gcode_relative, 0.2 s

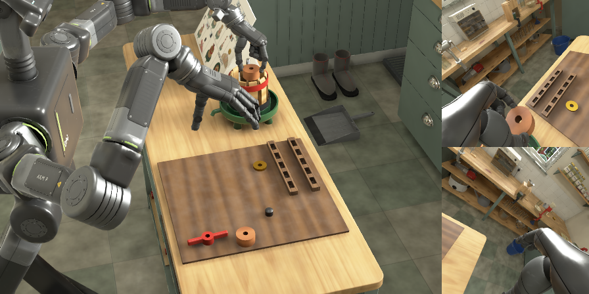R 457 -204 514, 7 -5 -100, 99 9 7, 96, tips 15 -12 123, 21 106 124, 4 106 125, -13 107 122, -28 104 102. L 508 438 242, -5 -25 -97, -98 18 0, 28, tips 15 -17 124, 15 -75 125, 6 -45 63, -10 -43 56, -22 -41 51. Base. Camera 524 -1361 1357, -5 79 -62, 100 4 -4

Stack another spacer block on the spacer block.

T2 G91 G1 X-3.9 Y42.8 Z9.3 A0.0 B0.2 C0.3 S13.0
